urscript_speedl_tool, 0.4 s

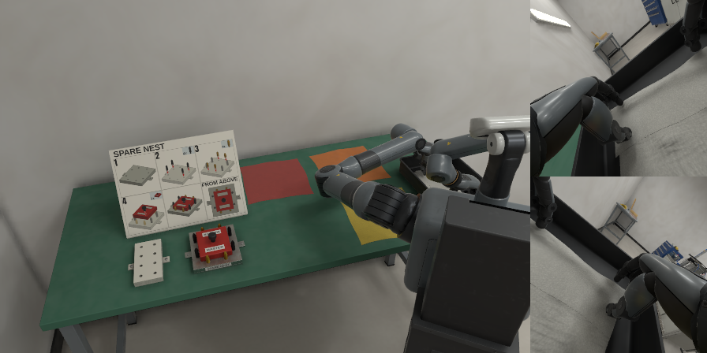R 641 931 1132, 20 98 5, 95 -21 22, 29, tips 17 15 123, 26 78 125, 6 44 75, -13 40 67. L 596 931 1322, 20 98 5, -95 21 -22, 30, tips 17 -14 123, 26 -78 125, 6 -44 75, -13 -40 66. Base. Camera 1778, -3 58 82, 100 6 0

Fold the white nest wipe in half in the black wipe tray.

speedl(in_tool([0.000, -0.004, 0.001, 0.01, 0.00, 0.00]), a=5) # right
rq_move(169) # right
set_thumb([-0.002, -0.003, 0.002]) # right
set_index([0.000, 0.000, 0.000]) # right
set_middle([0.000, 0.000, 0.000]) # right
set_ring([0.000, 0.000, 0.000]) # right
speedl(in_tool([-0.001, 0.002, 0.000, 0.00, 0.00, 0.00]), a=5) # left
rq_move(171) # left
set_thumb([-0.003, -0.001, 0.002]) # left
set_index([0.000, 0.000, 0.000]) # left
set_middle([0.000, 0.000, 0.000]) # left
set_ring([0.000, 0.000, 0.000]) # left
set_base([0.000, 0.000, 0.000])
